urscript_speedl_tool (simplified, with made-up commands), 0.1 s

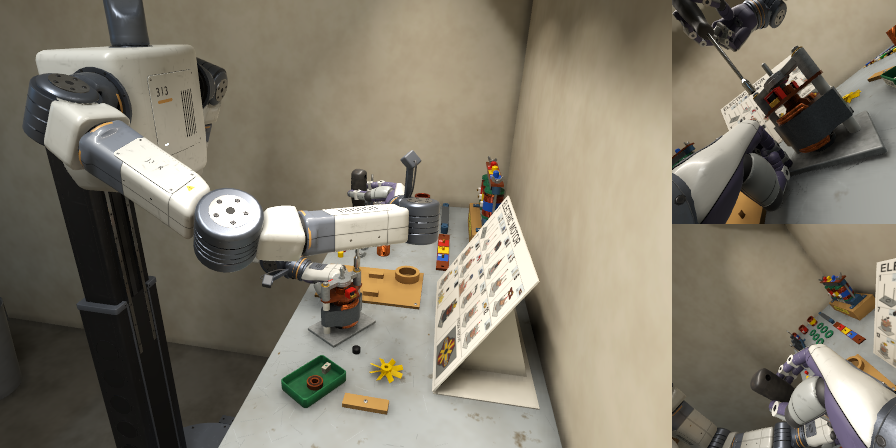R 50 321 928, -78 11 61, 62 9 78, 26, tips 15 22 125, 24 63 126, 6 64 126, -10 43 56, -22 41 51. L 25 626 959, 59 77 -26, -71 64 30, 0, tips 21 -44 80, 17 -48 125, 6 -44 74, -10 -41 66, -22 -39 60. Base. Camera 644, 0 39 92, 100 1 0

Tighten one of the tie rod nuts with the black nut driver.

right: speedl(in_tool([0.000, 0.000, 0.000, 0.64, -0.05, -0.03]), a=5)
right: rq_move(227)
right: set_thumb([0.000, 0.000, 0.000])
right: set_index([0.000, 0.000, 0.000])
right: set_middle([0.000, 0.000, 0.000])
right: set_ring([0.000, 0.000, 0.000])
right: set_little([0.000, 0.000, 0.000])
left: speedl(in_tool([0.000, 0.000, 0.000, 0.00, 0.00, 0.00]), a=5)
left: rq_move(255)
left: set_thumb([0.000, 0.000, 0.000])
left: set_index([0.000, 0.000, 0.000])
left: set_middle([0.000, 0.000, 0.000])
left: set_ring([0.000, 0.000, 0.000])
left: set_little([0.000, 0.000, 0.000])
set_base([0.000, 0.000, 0.00])
